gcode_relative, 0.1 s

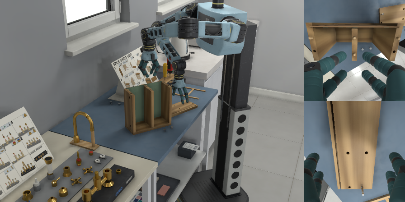R 198 -160 904, 0 0 -100, 32 -95 0, 112, tips 19 -66 131, 19 66 131, -19 66 131, -19 -66 131. L 438 -7 1156, 0 0 -100, -99 -17 0, 25, tips 19 21 131, 19 -21 131, -19 -21 131, -19 21 131. Base. Camera 1009 1743 1869, -29 -86 -43, -95 32 0

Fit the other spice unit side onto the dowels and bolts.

T1 G91 G1 X0.2 Y-0.1 Z-0.8 A-0.1 B0.1 C0.0 S111.7
T2 G91 G1 X0.0 Y0.0 Z0.0 A0.0 B0.0 C0.0 S25.5
